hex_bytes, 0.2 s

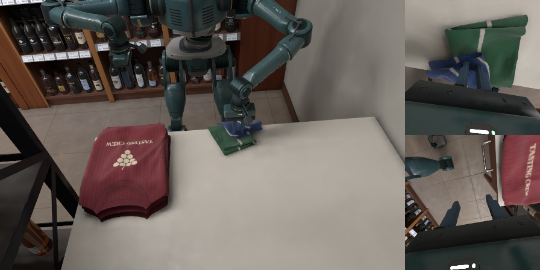R -323 678 939, -1 100 1, 4 1 -100, 60. L 90 859 810, 0 100 -1, -100 0 -4, 18. Base. Camera 1678, -4 73 68, 100 6 0

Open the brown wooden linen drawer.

8008008008008008007398377D78037FF7FE7E3D6A7BF8007EF
